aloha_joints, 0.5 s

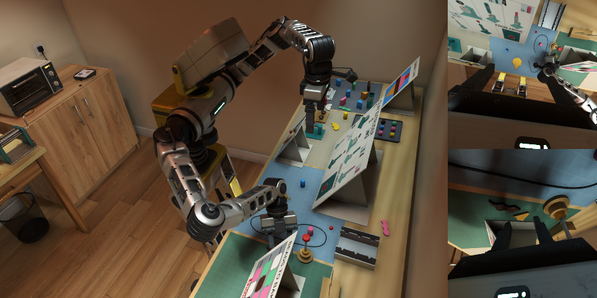R joints 78 42 -107 112 -131 95 -42, 422 -252 39, 27 -47 -84, 87 49 0, 46. L joints 132 0 -108 59 -46 98 -125, 449 -20 409, 0 0 -100, 0 -100 0, 110. Torso joints 465. Base. Camera 629 -822 982, -41 65 -64, 89 45 -12
[2.299, 0.006, -1.883, 1.034, -0.804, 1.718, -2.174, 1.00, 1.356, 0.741, -1.859, 1.963, -2.295, 1.664, -0.737, 0.41, 0.465, 0.000, 0.000, 0.000]

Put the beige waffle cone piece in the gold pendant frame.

[2.299, 0.006, -1.883, 1.034, -0.804, 1.718, -2.174, 1.00, 1.324, 0.742, -1.879, 1.916, -2.331, 1.614, -0.747, 0.41, 0.465, 0.000, 0.000, 0.000]
